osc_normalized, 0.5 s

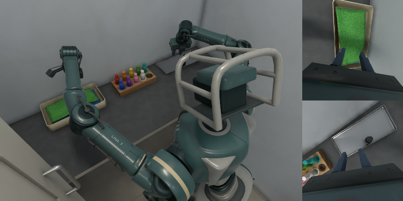R 482 -398 133, 32 -20 -93, -55 -84 -1, 36. L 647 189 154, 23 14 -96, 91 -39 16, 44. Base. Camera -73 391 781, 47 -47 -75, -72 -69 -2

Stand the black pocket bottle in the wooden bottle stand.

[-0.090, -0.415, -0.073, 0.009, -0.002, -0.065, 0.35, 0.000, 0.000, 0.000, 0.000, 0.000, 0.000, 0.20, 0.000, 0.000, 0.000]
